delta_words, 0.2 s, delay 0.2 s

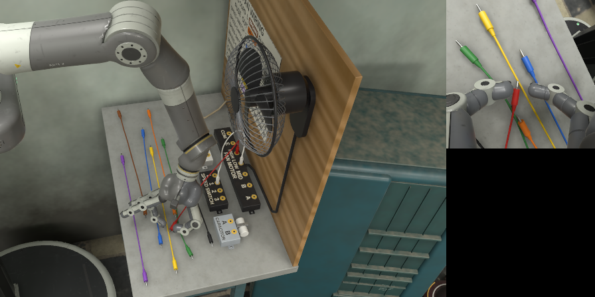R -69 1188 801, -24 91 -33, -95 -14 29, 19, tips 0 -22 158, 30 124 157, 0 20 160, -30 123 159. Base. Camera 1211, 5 73 68, 100 -7 0

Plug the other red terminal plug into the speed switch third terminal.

R right 2 down 16 away 4 tipaway 0 open 1t500500500m500501500r500502498 B500500500
